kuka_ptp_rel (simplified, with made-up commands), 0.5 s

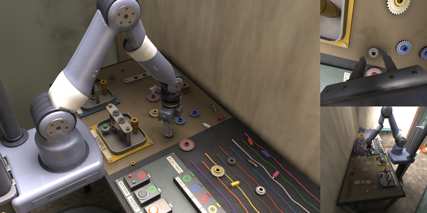R joints 4 44 101 0 35 52, 458 -29 49, 0 0 -100, 84 55 0, 45. Torso joints 585. Base. Camera -48 -752 939, 40 63 -67, 85 -53 1

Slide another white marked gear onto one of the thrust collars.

PTP_REL {A1 -0.05, A2 3.85, A3 -0.22, A4 0.05, A5 -3.63, A6 -0.01}
